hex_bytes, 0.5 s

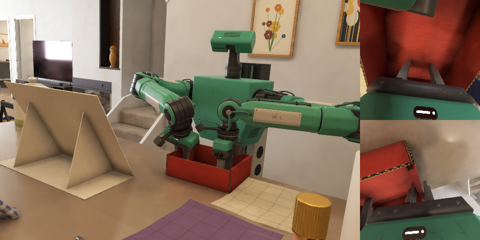R 28 330 981, 10 87 49, -83 -20 52, 19. L 159 351 891, 0 100 0, 52 0 85, 50. Base. Camera 1286, 1 20 98, 100 -6 0

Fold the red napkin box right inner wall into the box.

83E7E288F800800800D7E8008008008008008008C8800800800
